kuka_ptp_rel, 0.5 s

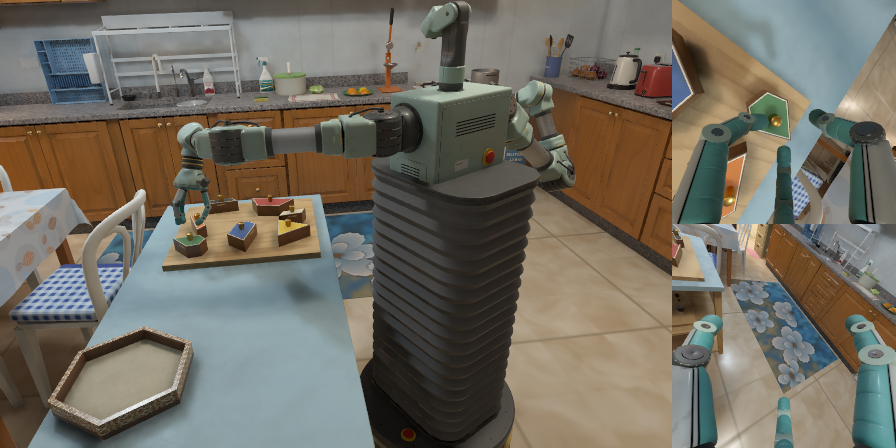R joints -21 40 80 142 -113 106 -124, 289 -417 293, 86 31 -40, 30 -95 -9, 142, tips 0 -82 147, 71 41 147, -71 41 147. L joints 90 65 -99 71 -146 119 93, 444 617 126, -23 33 -92, -57 72 40, 50, tips 0 40 147, 25 -15 147, -25 -15 147. Torso joints 384. Base. Camera -785 911 665, 75 -50 -43, -57 -82 -4

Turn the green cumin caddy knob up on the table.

L: PTP_REL {A1 -0.67, A2 -0.92, A3 -0.48, A4 -1.28, A5 -0.08, A6 -0.07, A7 -0.34}
L: GRIP(27.9)
L: SET_thumb({thumb_x 0.0, thumb_y -9.9, thumb_z -0.9})
L: SET_index({index_x -0.3, index_y 0.8, index_z -0.9})
L: SET_middle({middle_x 0.3, middle_y 0.8, middle_z -0.9})
